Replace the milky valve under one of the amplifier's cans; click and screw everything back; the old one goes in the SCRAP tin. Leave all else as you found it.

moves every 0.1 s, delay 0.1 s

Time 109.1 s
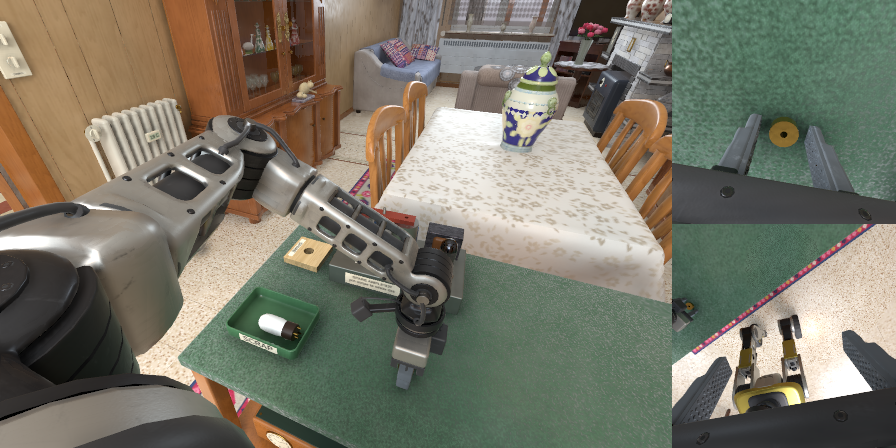C535 R584516255500600500570500428110e585479185 L527632324499600500536500593044e466542342 E545535

hold
hold
L500499500500500500474
hold
hold
hold
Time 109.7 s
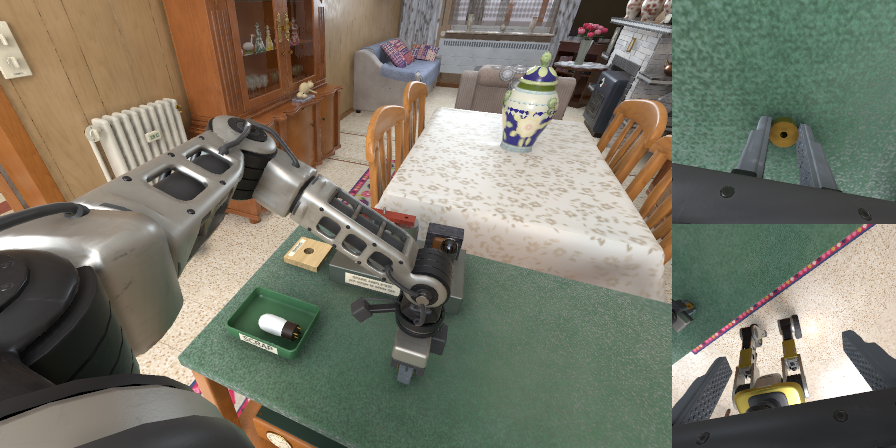C535 R584516255500600500570500428110e585479185 L527631324500600500536500593026e466542342 E545535

L500494502500496500500
L500481506500488500500
L499471512500475500490
L498467520500462500500
L498468525500454500500
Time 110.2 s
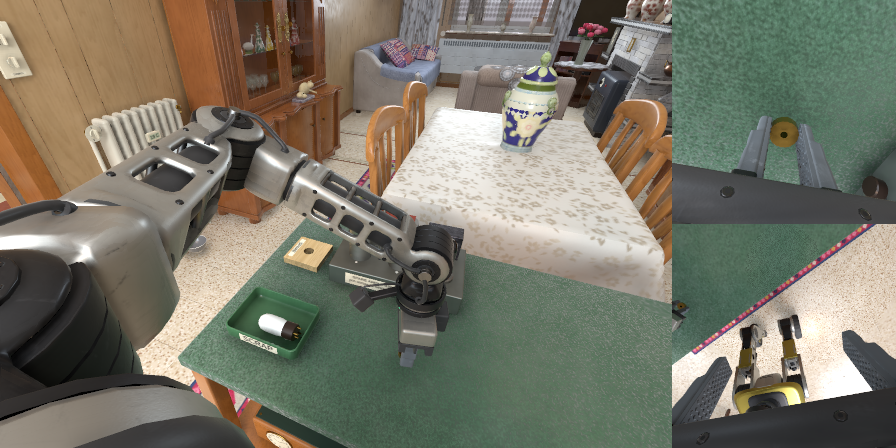C535 R584516255500600500570500428110e585479185 L526620329500600500499500600025e461538342 E545535

L498471525500451500500e489487499
L498475524500450500500e490489500
L498477524500451500500e492490499
L497480523500451500500
L498480523500450501500
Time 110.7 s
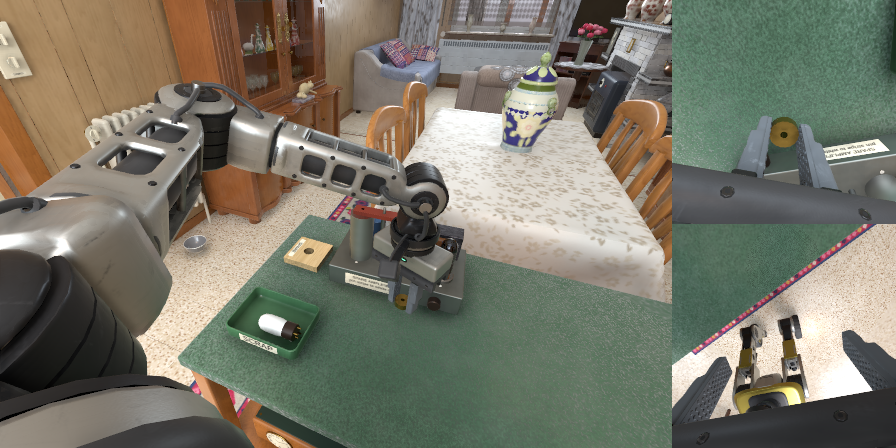C535 R584515255500600500570500428110e584478185 L525605343501600500418500557025e455531342 E545535

L499479523500450501500
L498481522500451500500
L498482523500451500500
L498482524500451500500e501492500
L498481524500451500500e503490500
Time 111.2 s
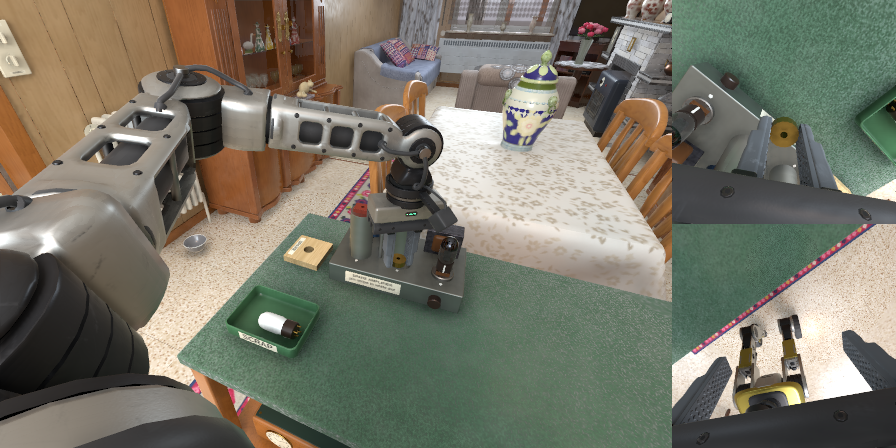C535 R584516255500600500570500429110e584478185 L524595356500600499406500466025e454529342 E545535

L498482525501450500500e502491499
L497482526500450501500
L498481529500451500500
L498481531500452500500
L497482535500453500500
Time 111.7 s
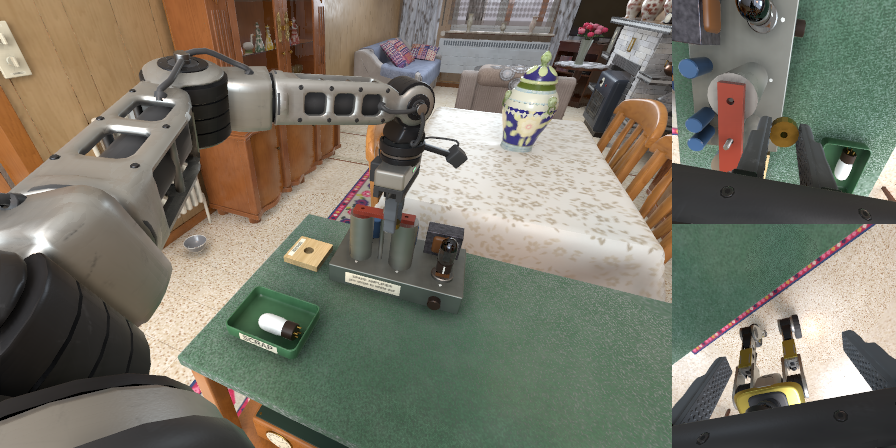C535 R584516255500600500570500428110e584478185 L523585371500600500473500404025e457525342 E545535

L497488533500460500500
L497499525501471501500
L499505516501482501500
hold
L500501501
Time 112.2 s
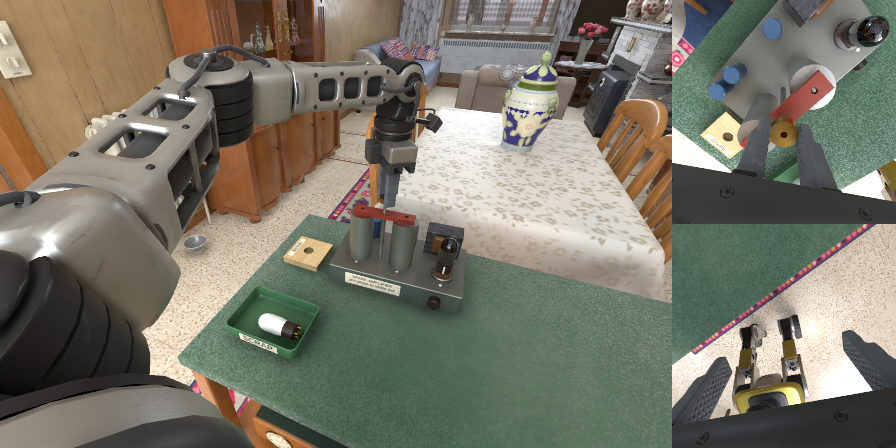C535 R584516255500600500570500428110e584478185 L522583383500600500521500402025e463525342 E545535

hold
hold
L499505500500500499500
L499509500
L500511500
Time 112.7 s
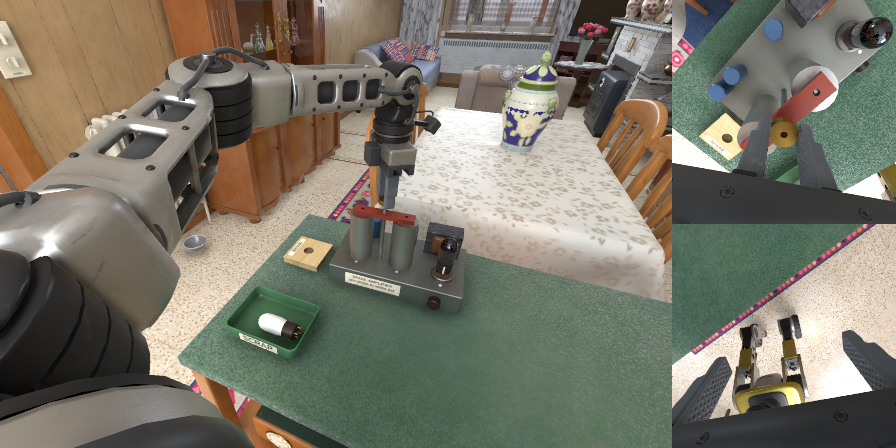C535 R584516255500600500570500428110e584478185 L522585383500600500521500402025e462526342 E545535

L501510500
L500506500
hold
hold
L500502501500524500500
L500502501500548500500
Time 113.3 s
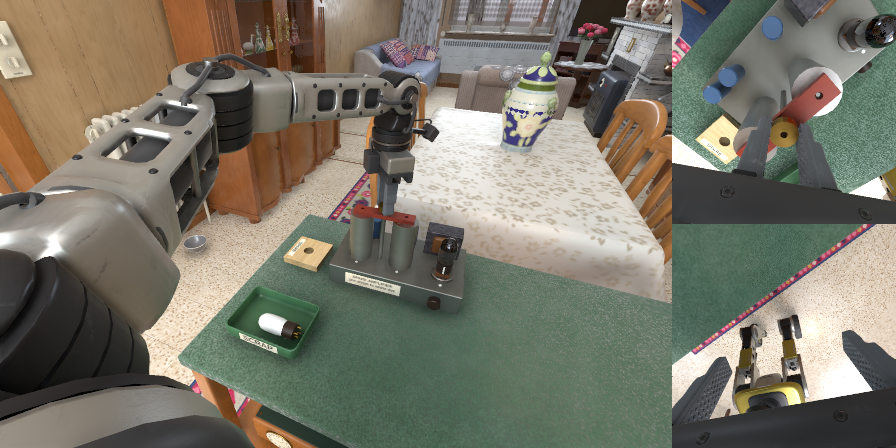C535 R584516255500600500570500428110e584478185 L522587383500600500516500401025e463527342 E545535

L500502501501556500500e500499500
L500502500500557500500
L500502500500557500500
L500502500501557500500
L500502500500557500500
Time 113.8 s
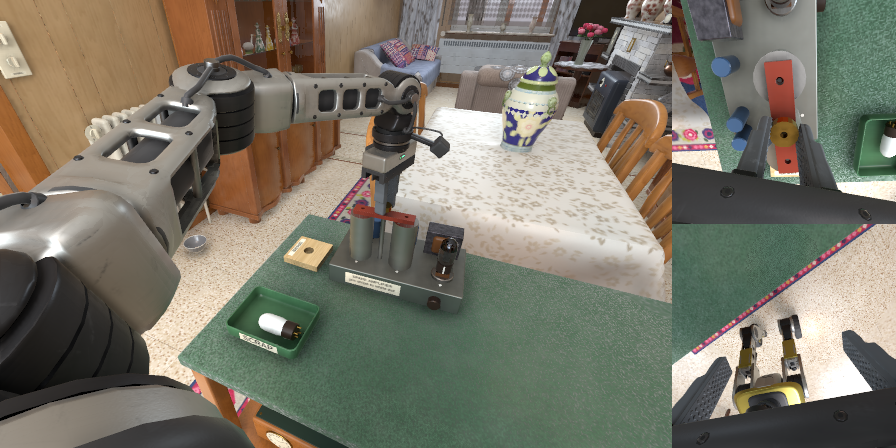C535 R584516255500600500570500428110e584478185 L522587383500600500422500438025e463528342 E545535

L500502500500557500500
L500502500500557500500
L500502500500557500500
L500502500500557499500
L500502500500558500500e500499500
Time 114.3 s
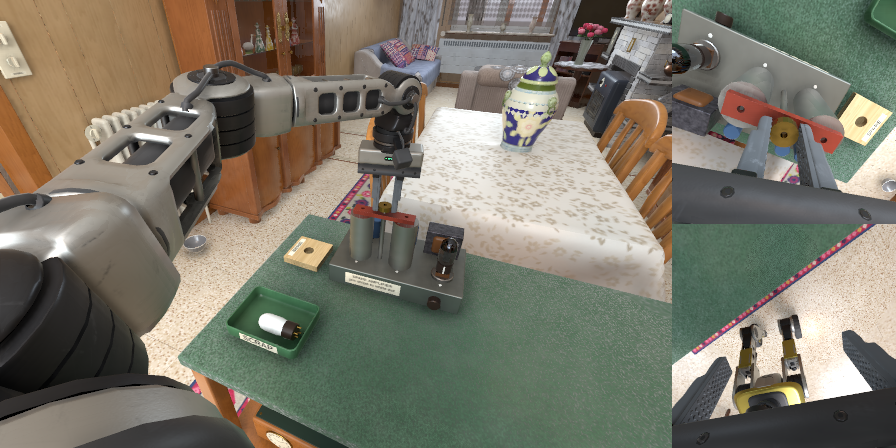C535 R584516255500600500570500428110e584478185 L522587383500600500408500540025e463529342 E545535

L500502500500558500500
L500502500500557500500
L500502500500557500500
L500502500500557500500
L500503500500557500500
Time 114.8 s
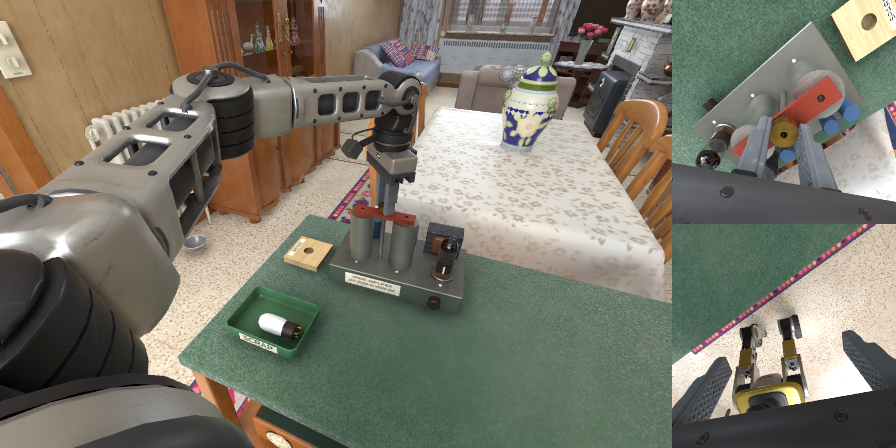C535 R584516255500600500570500428110e584478185 L522588383500600500493500600025e462530342 E545535

L500503500500557500500
L500503500500557500500
L500503500500557500500e499500500
L500503500500557500500
L500503500500557500500
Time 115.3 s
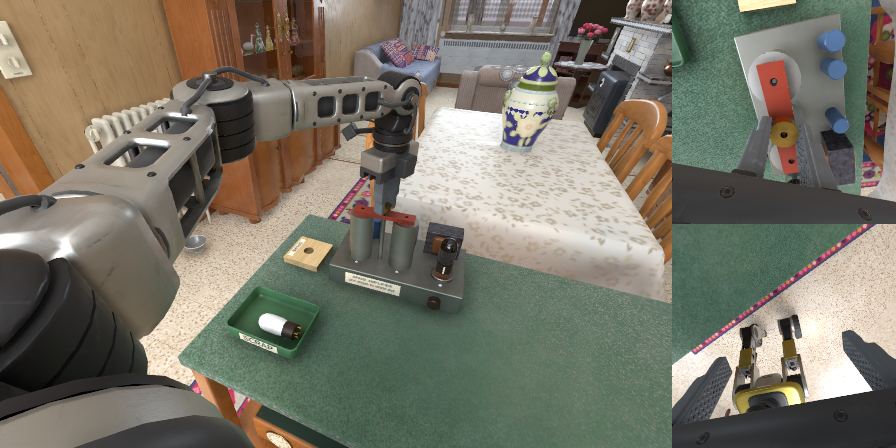C535 R584516255500600500570500428110e585479185 L522588383500600500585500553025e462531342 E545535

L500503500500557500500
L500503500500558500500
L500503500500558500500
L500503500500553500500
L500503500500533500500
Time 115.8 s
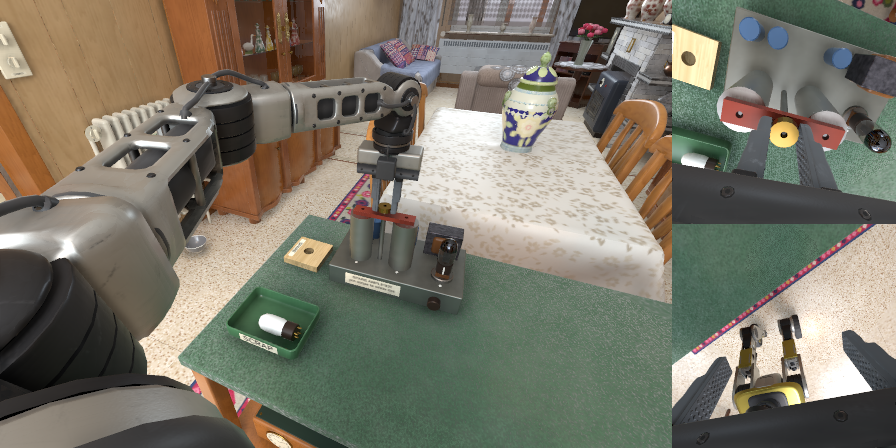C535 R584516255500600500570500428110e585479185 L522588383500600500587500450025e462532342 E545535

hold
L499503500500502500500
hold
L500500500
hold
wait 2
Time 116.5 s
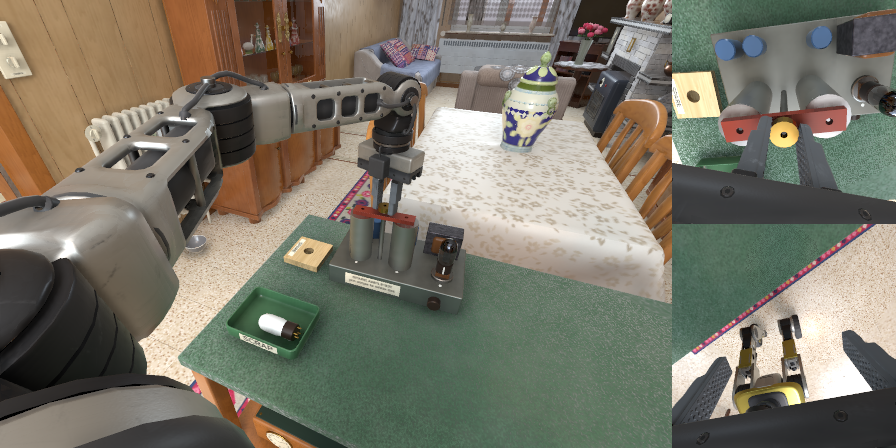C535 R584516255500600500570500428110e585479185 L522588383500600500576500435025e462532342 E545535

L500501500500475500510
L500502500500450500509
L500501500500443500500
L500500500500442500500
L500500500500441500500
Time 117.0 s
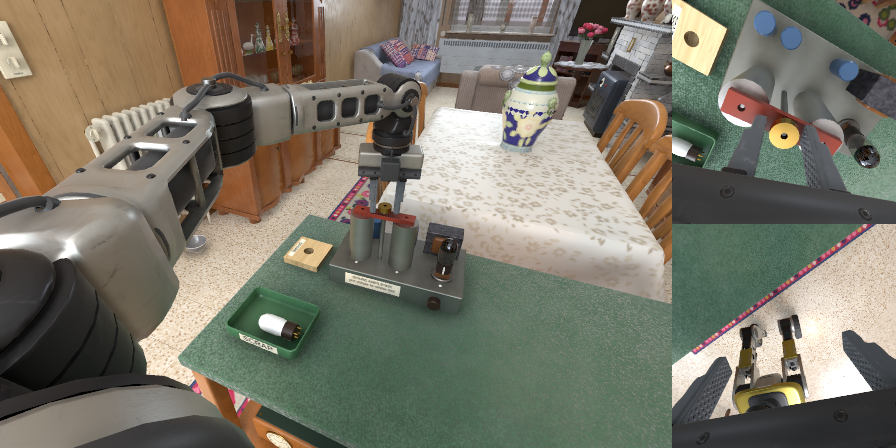C535 R584516255500600500570500428110e585479185 L522588383500600501599500511035e462532342 E545535

L500500500500442500500
L500500500500442500500e501498500
L500500500500441499500
L500499500500442499500
L500499500500442500500
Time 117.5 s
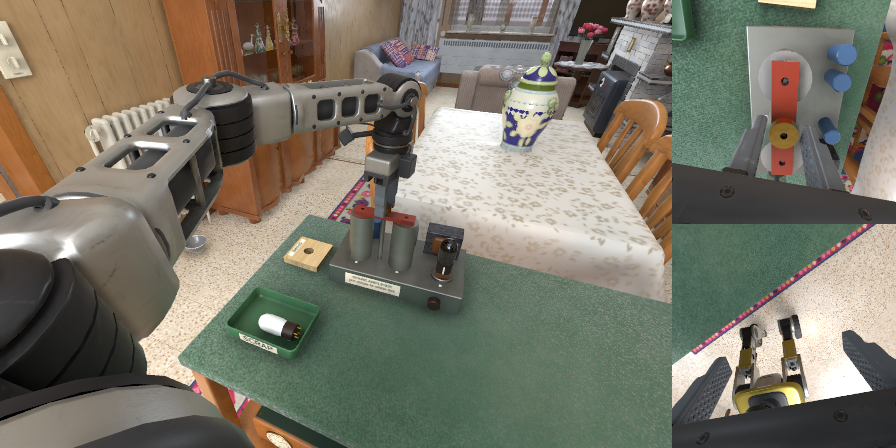C535 R584516255500600500570500428110e585479185 L522588383500600500534500594034e462532342 E545535

L500500500500441500500
L500500500500442500500e501495500
L499500500499442500500
L500499500500441500500
L500500500500441500500
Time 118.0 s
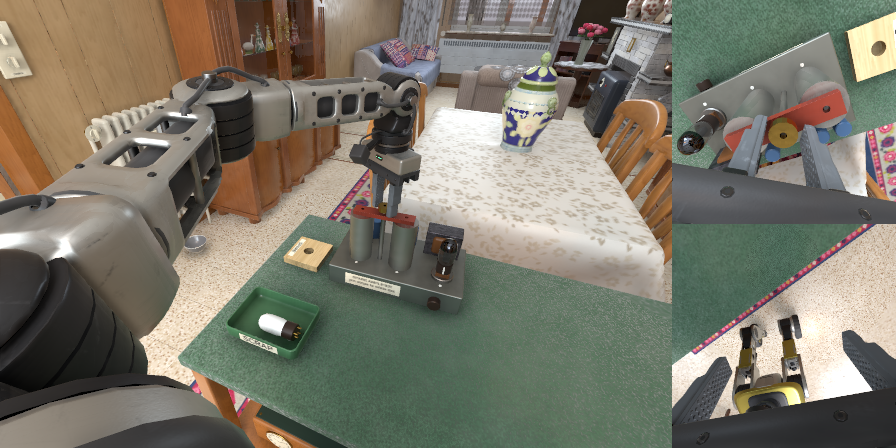C535 R584516255500600500570500428110e585479185 L522588383500600500430500571034e462531342 E545535

L500500500500442500500
L500500500500442500500
L500499500500442500500
L500499500500442500500
L500500500500442500500
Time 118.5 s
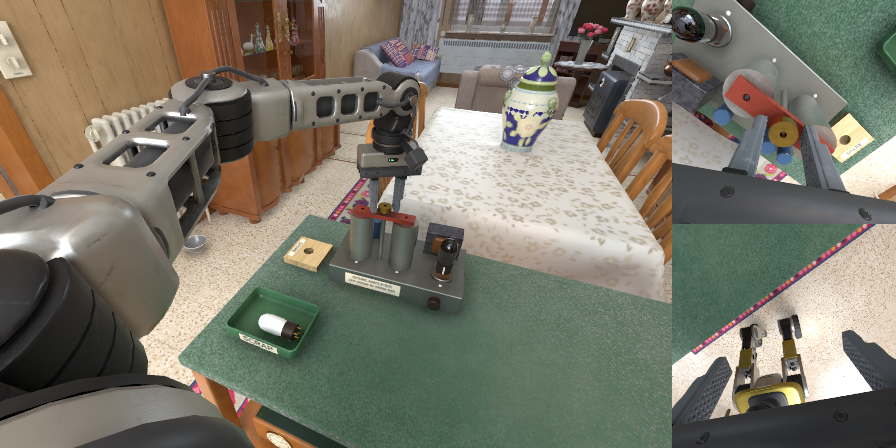C535 R584516255500600500570500428110e585479185 L522588383500600500405500468034e462530342 E545535

L500500500499441500500e502495500
L500500500499441500500
L500499500500442500500
L500500500500446500500
L500500500500466500500
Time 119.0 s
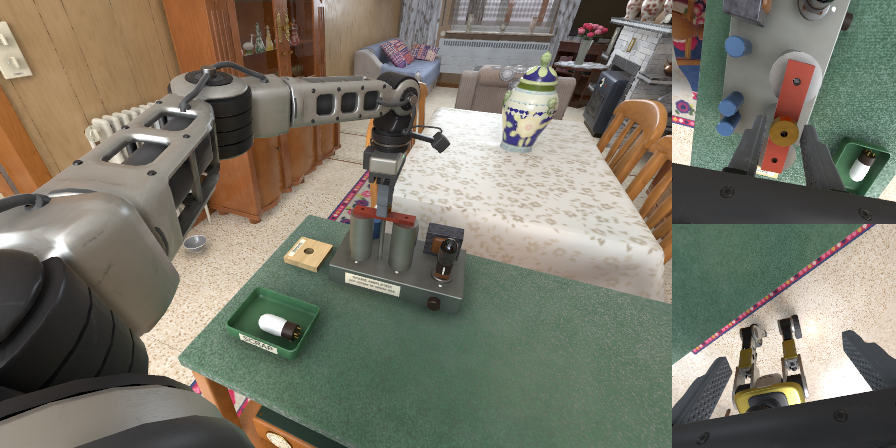C535 R584516255500600500570500428110e585479185 L522588383501600500485500401034e462529342 E545535

hold
hold
hold
L500500500500525500484
L500500500500550501500
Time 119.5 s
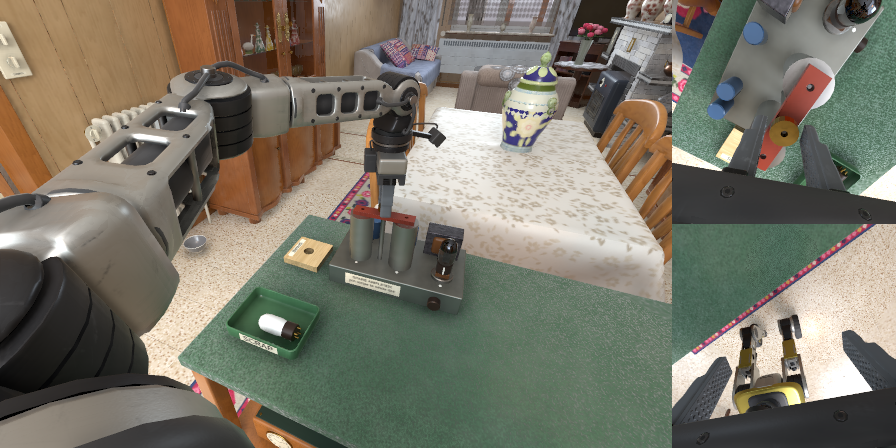C535 R584516255500600500570500428110e585479185 L522588383500600500480500402026e462529342 E545535

L500500500500558501500
L500500500500558500500
L500500500500558500500
L500500500500559500490
L500500500500559500500
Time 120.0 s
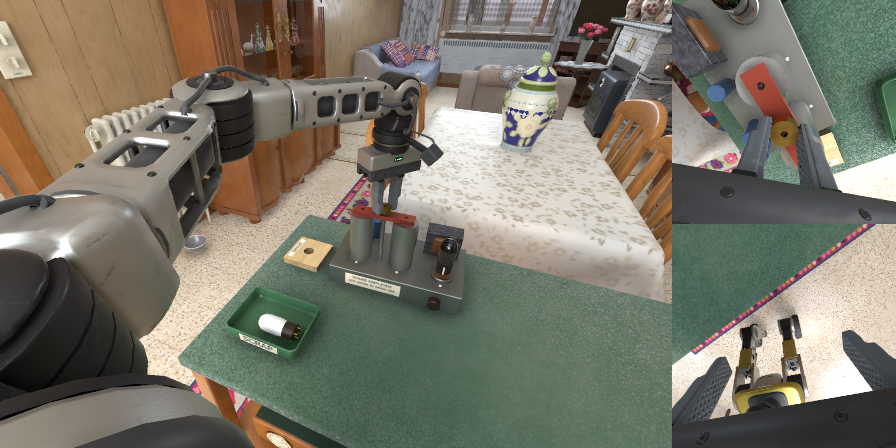C535 R584516255500600500570500428110e585479185 L522588383500600500403500475025e462531342 E545535

L500500500500558500500
L500500500500558500500e501497500
L500500500500559500500
L500500500500559500500
L500500500500558500500
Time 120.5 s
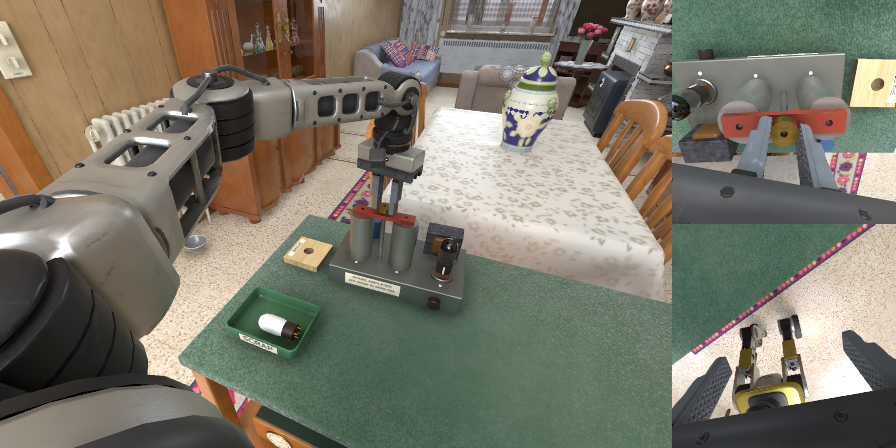C535 R584516255500600500570500428110e585479185 L522588383500600500435500576025e462530342 E545535

L500500500500558500500
L500500500500559500500
L500500500500559500500
L500500500500558500500
L500500500500558500500
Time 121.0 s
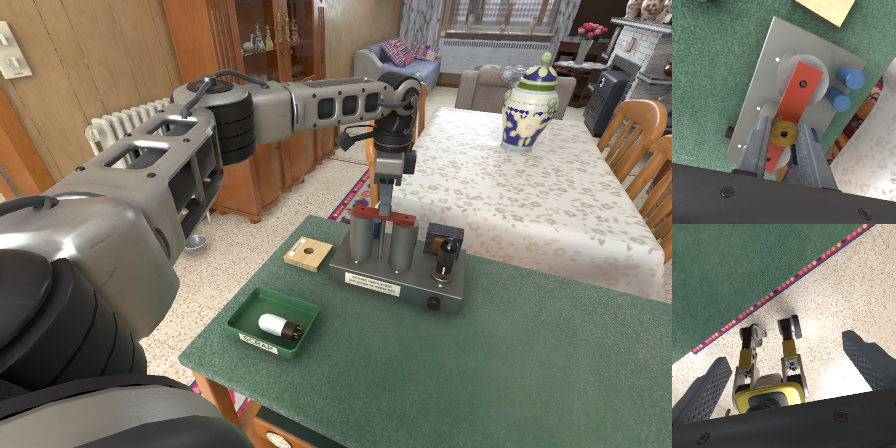C535 R584516255500600500570500428110e585479185 L522588383500600500540500591025e462532342 E545535

L500500500500559500500
L500500500500559500500e500499500
L500500500500558500500
L500500501500558500500
L500500501500559500500
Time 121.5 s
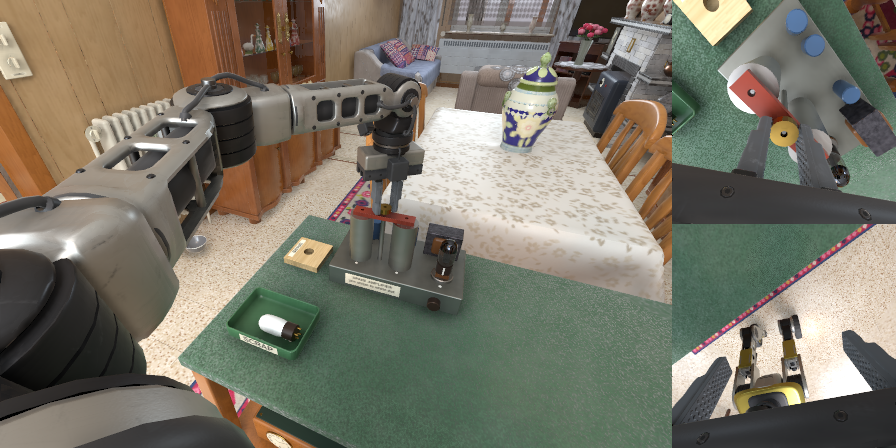C535 R584516255500600500570500428110e585479185 L522588383500600500600500503025e462532342 E545535

L500500501500559500500
L500500500500554500500
L500500500500533500500
L500500500500511500500
L500500500500502500500
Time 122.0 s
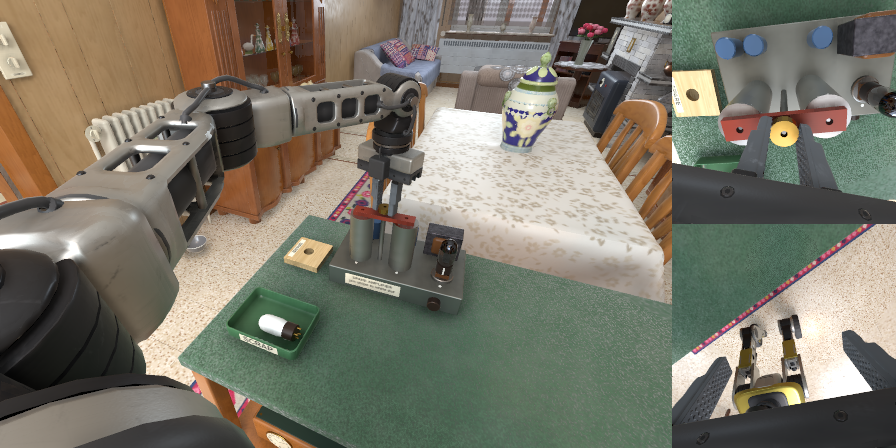C535 R584516255500600500570500428110e585479185 L522588383500600500576500435025e462533342 E545535

hold
hold
L500500500500475500510
L500500500500450500509e501495500
L500500500500442500500
L500500500500442500500
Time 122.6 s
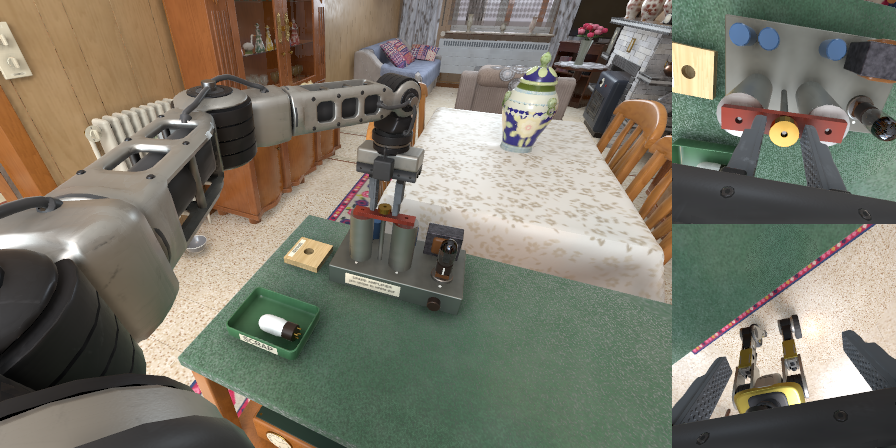C535 R584516255500600500570500428110e585479185 L522588383500600500597500477034e462531342 E545535

L500500500500442500500
L500500500500442500500
L500500500500441500500
L500500500500441500500
L500500500500442500500
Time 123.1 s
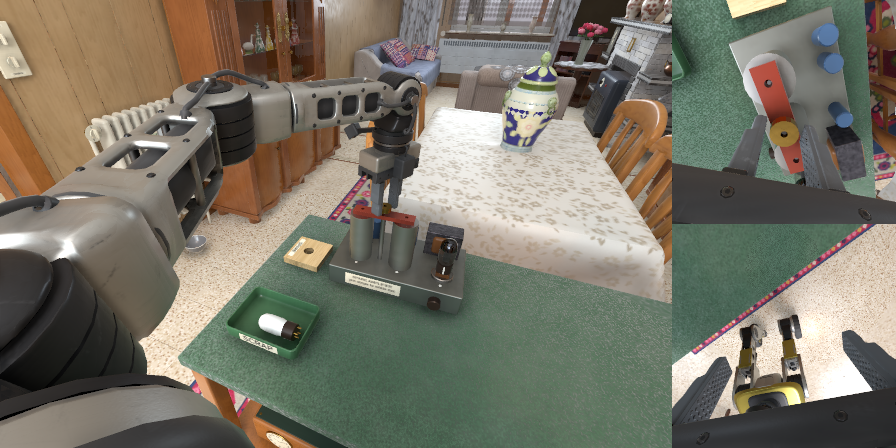C535 R584516255500600500570500428110e584479185 L522588383500600500563500578034e462532342 E545535

L500500500500442500500
L500500500500442500500e500498500
L500500500500442500500
L500500500500441500500
L500501500500441500500
